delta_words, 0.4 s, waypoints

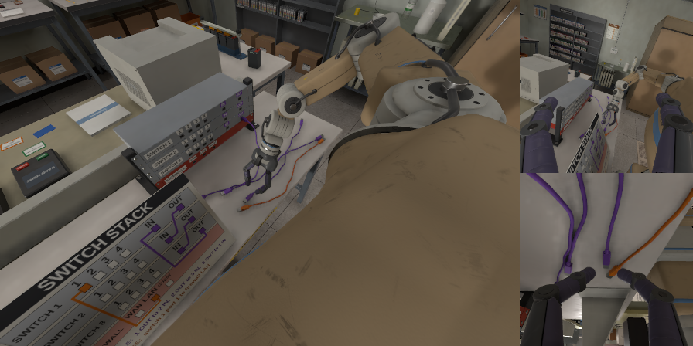R -22 559 320, -34 87 -36, 74 0 -68, 28, tips 0 -23 146, 0 22 147. L -347 89 -15, 48 7 88, 85 -30 -44, 126, tips 0 75 146, 0 -74 147. Base. Head -50 56. Camera 1415, 0 83 56, 100 0 0

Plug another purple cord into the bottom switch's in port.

R left 11 down 40 near 12 tipaway 0 close 1t500500500i500500499 L right 0 B500500500
